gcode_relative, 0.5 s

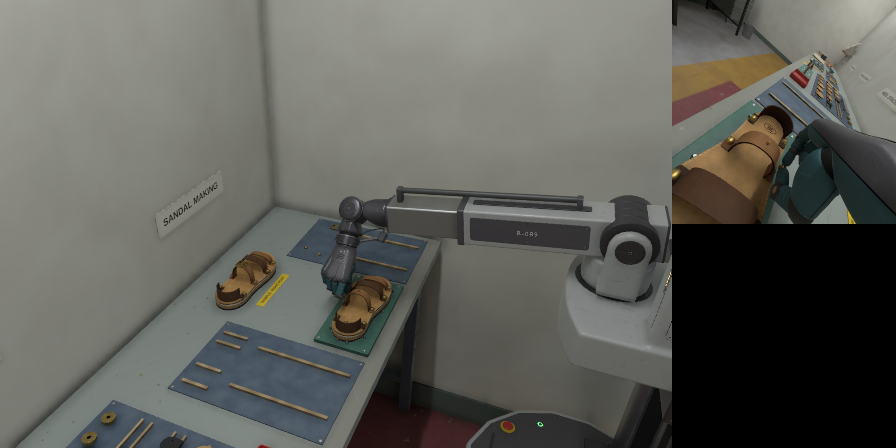R 667 115 859, 0 0 -100, -1 100 0, 0, tips 18 37 104, 19 56 104, 7 32 73, -8 29 68, -16 31 59. Base. Camera 229 1167 1758, 34 -79 -51, -92 -40 0

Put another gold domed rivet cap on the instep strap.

G91 G1 X-3.1 Y-1.1 Z-20.5
M100 (thumb) -0.6 -1.1 1.3
M100 (index) -0.2 1.3 1.4
